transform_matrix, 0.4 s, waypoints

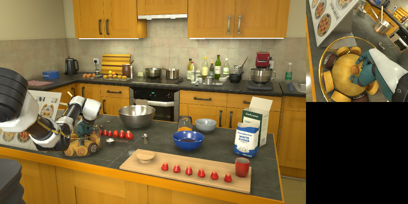R 656 -143 43, -7 16 -98, 91 42 0, 26, tips 15 18 124, 15 75 125, 6 43 72, -10 40 62, -22 39 56. Base. Camera -546 -539 557, 97 3 -25, 3 -100 -1
matrix: -0.412 0.908 -0.072 0.656 0.894 0.418 0.160 -0.143 0.176 0.002 -0.984 0.043; gripper: 0.026; thumb: 0.015 0.018 0.124; index: 0.015 0.075 0.125; middle: 0.006 0.043 0.072; ring: -0.010 0.040 0.062; little: -0.022 0.039 0.056
base: 0.000 0.000 0.000

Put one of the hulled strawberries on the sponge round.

matrix: -0.412 0.908 -0.072 0.654 0.894 0.418 0.160 -0.147 0.175 0.001 -0.985 0.080; thumb: 0.015 0.019 0.124; middle: 0.006 0.044 0.074; ring: -0.010 0.040 0.064; little: -0.021 0.039 0.059
base: 0.000 0.000 0.001
